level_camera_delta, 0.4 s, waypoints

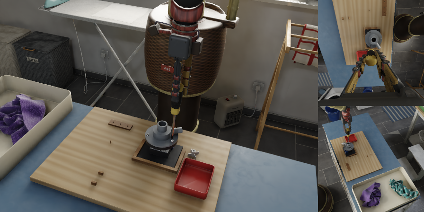R 73 465 713, -1 100 0, 35 0 94, 31. Camera 759, 2 59 81, 100 -4 0

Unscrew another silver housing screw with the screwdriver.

R497500496500612500469
